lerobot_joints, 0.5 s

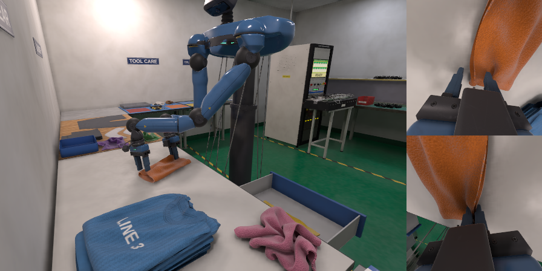R joints -19 -8 112 14 -105 -2, 345 -69 802, -10 22 -97, 39 -89 -24, 9. L joints -29 34 57 -6 -99 -128, 550 -14 810, -7 16 -98, -40 90 17, 49. Torso joints 676. Base. Camera 828 958 1278, -53 -80 -29, -83 56 -1
{"right_j1.pos": -18.7, "right_j2.pos": -8.0, "right_j3.pos": 112.3, "right_j4.pos": 14.5, "right_j5.pos": -105.2, "right_j6.pos": -1.6, "right_grip.pos": 10, "left_j1.pos": -28.6, "left_j2.pos": 34.3, "left_j3.pos": 56.8, "left_j4.pos": -6.2, "left_j5.pos": -99.0, "left_j6.pos": -128.2, "left_grip.pos": 52, "t1.pos": 676.1, "forward.pos": 0.0, "left.pos": 0.0, "turn_left.pos": 0.0}

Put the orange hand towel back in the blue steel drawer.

{"right_j1.pos": -18.7, "right_j2.pos": -8.0, "right_j3.pos": 112.2, "right_j4.pos": 14.4, "right_j5.pos": -105.2, "right_j6.pos": -1.6, "right_grip.pos": 5, "left_j1.pos": -27.8, "left_j2.pos": 32.7, "left_j3.pos": 57.2, "left_j4.pos": -6.3, "left_j5.pos": -97.7, "left_j6.pos": -128.9, "left_grip.pos": 52, "t1.pos": 676.1, "forward.pos": 0.0, "left.pos": 0.0, "turn_left.pos": 0.0}
